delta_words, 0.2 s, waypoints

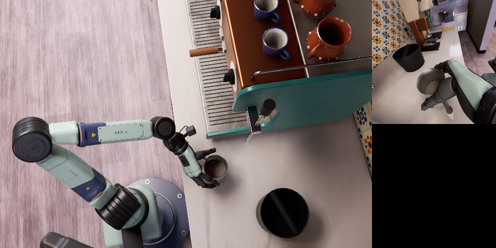R 75 1203 193, 77 64 3, 3 0 -100, 96, tips 15 -12 123, 21 106 124, 4 106 125, -13 107 122, -28 104 102. Camera 1296, -2 96 28, 100 2 0

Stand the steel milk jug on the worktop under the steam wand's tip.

R right 1 down 1 tipaway 0 close 11t500512501i500488501m500488500r500488500l500491505
